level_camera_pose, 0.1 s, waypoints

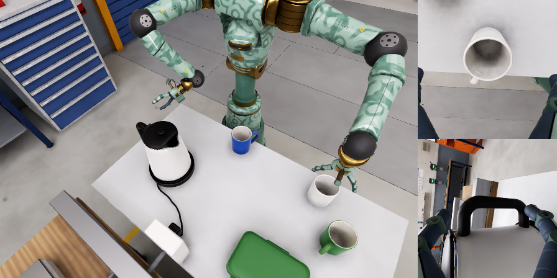R -237 621 645, -85 32 -42, 10 88 46, 64, tips 0 -38 96, 0 37 97. L 316 646 322, 0 100 0, -80 0 61, 83, tips 0 58 92, 0 -57 92. Camera 823, -6 79 60, 100 7 0
R441655411415532458510588546064t500500500i500500500 L579662330500600500420500561083t500500500i500500500

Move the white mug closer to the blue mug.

R435668413420517442481584550064i500501500 Lt500501500
